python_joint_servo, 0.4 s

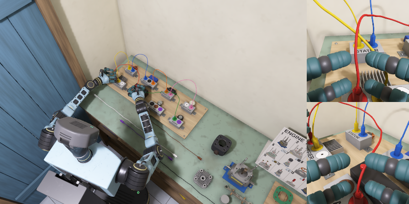R joints 38 3 -45 67 21 -15 97, 674 83 108, 78 59 -21, 61 -80 0, 14, tips 19 -15 109, 19 15 109, -19 15 109, -19 -15 109. L joints 35 31 -26 64 95 -20 32, 734 274 108, 90 -38 -21, -38 -92 0, 13, tips 19 15 109, 19 -14 109, -19 -15 109, -19 15 109. Torso joints 697. Base. Camera -120 -431 1408, 47 23 -85, 39 -92 -3
right.servo_j([0.664, 0.057, -0.793, 1.170, 0.360, -0.271, 1.701])
right.gripper.move(0.014)
right.move_thumb(0.019, -0.015, 0.109)
right.move_index(0.019, 0.015, 0.109)
right.move_middle(-0.019, 0.015, 0.109)
right.move_ring(-0.019, -0.015, 0.109)
left.servo_j([0.606, 0.548, -0.448, 1.112, 1.666, -0.346, 0.556])
left.gripper.move(0.013)
left.move_thumb(0.019, 0.015, 0.109)
left.move_index(0.019, -0.014, 0.109)
left.move_middle(-0.019, -0.015, 0.109)
left.move_ring(-0.019, 0.015, 0.109)
torso.move(0.697)
base.move(0.000, 0.000, 0.000)

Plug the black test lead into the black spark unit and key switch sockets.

right.servo_j([0.691, 0.279, -0.875, 1.502, 0.515, -0.501, 1.719])
left.servo_j([0.526, 0.778, -0.515, 1.482, 1.027, -0.389, 1.303])
left.move_thumb(0.019, 0.016, 0.109)
left.move_index(0.019, -0.015, 0.109)
left.move_middle(-0.019, -0.014, 0.109)
